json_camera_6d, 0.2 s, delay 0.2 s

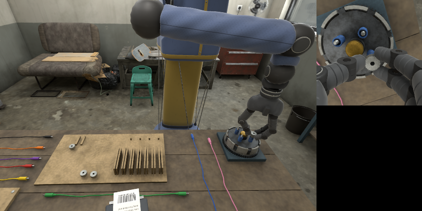R 387 109 668, 2 82 58, 92 22 -34, 11, tips 0 -16 176, 15 17 177, -15 17 178. Base. Camera 579, 1 -82 -57
{"arm": {"position": [0.387, 0.109, 0.668], "rotation": [0.401, -0.535, 0.744, 0.916, 0.218, -0.337], "gripper": 0.011, "thumb": [0.000, -0.016, 0.176], "index": [0.015, 0.017, 0.177], "middle": [-0.015, 0.017, 0.178]}, "base": [0.000, 0.000, 0.000]}

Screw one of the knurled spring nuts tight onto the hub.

{"arm": {"position": [0.386, 0.109, 0.668], "rotation": [0.888, -0.275, 0.369, 0.460, 0.484, -0.744], "gripper": 0.000, "thumb": [0.000, -0.011, 0.174], "index": [0.015, 0.011, 0.175], "middle": [-0.015, 0.012, 0.177]}, "base": [0.000, 0.000, 0.000]}
